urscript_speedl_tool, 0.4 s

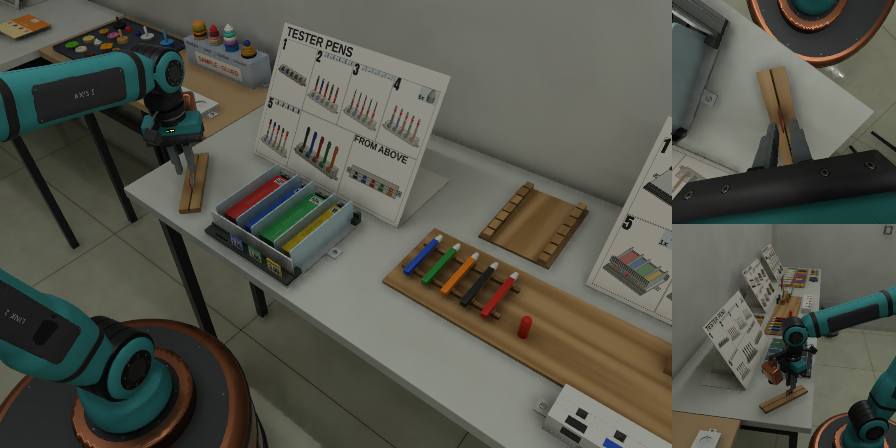R -355 669 909, 0 100 0, -100 0 -9, 16. Base. Camera 734, -4 68 73, 100 5 0

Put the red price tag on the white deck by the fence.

speedl(in_tool([0.008, -0.008, 0.048, 0.00, 0.00, 0.00]), a=5)
rq_move(218)
set_base([0.000, 0.000, 0.000])
